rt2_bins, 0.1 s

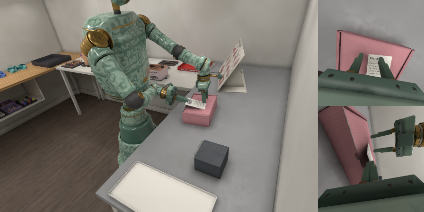R 410 -25 103, 97 -1 -25, 25 1 97, 0. L 513 13 104, 5 -1 -100, -3 -100 0, 45. Base. Camera 690 -937 671, -39 76 -52, 92 38 -13

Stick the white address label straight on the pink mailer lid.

0 128 128 128 128 128 128 255 126 140 126 128 127 127 150 128 128 128
